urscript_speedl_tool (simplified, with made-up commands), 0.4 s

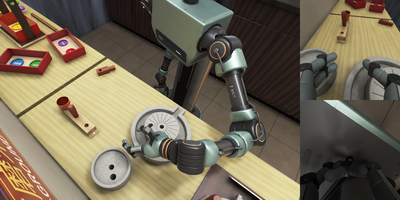R 177 1220 909, 25 96 -7, 35 -3 93, 1, tips 0 -19 139, 12 -22 98, -12 21 147. L -36 581 256, -68 57 47, 57 0 82, 50, tips 0 34 146, 12 -33 147, -12 -33 147. Base. Camera 1491, 3 81 58, 100 -4 0

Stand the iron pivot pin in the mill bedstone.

right: speedl(in_tool([0.002, 0.005, 0.008, -0.15, -0.09, -0.03]), a=5)
right: rq_move(252)
right: set_thumb([0.000, 0.000, 0.000])
right: set_index([0.000, 0.000, 0.000])
right: set_middle([0.000, 0.000, 0.000])
left: speedl(in_tool([0.000, -0.001, 0.000, 0.00, 0.00, 0.00]), a=5)
left: rq_move(154)
left: set_thumb([0.000, 0.000, 0.000])
left: set_index([0.000, 0.000, 0.000])
left: set_middle([0.000, 0.000, 0.000])
set_base([0.000, 0.000, 0.000])
